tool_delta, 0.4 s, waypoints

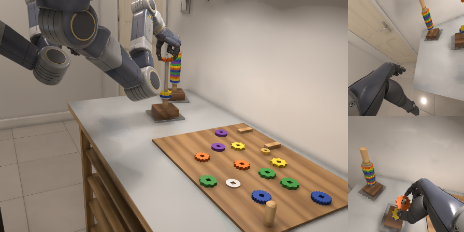R -12 249 1258, -9 93 35, 97 0 26, 29, tips 15 16 124, 15 74 125, 6 45 63, -10 42 56, -22 42 51. L -411 261 1269, 0 100 0, -41 0 -91, 96, tips 15 12 123, 21 -106 124, 4 -106 125, -13 -107 122, -28 -104 102. Base. Camera 501, 2 37 93, 100 -5 0

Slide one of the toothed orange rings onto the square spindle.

R476499564500500500484t501515498i502486497m500499500r500500501l501499501 L500500500500500500500 B500500500
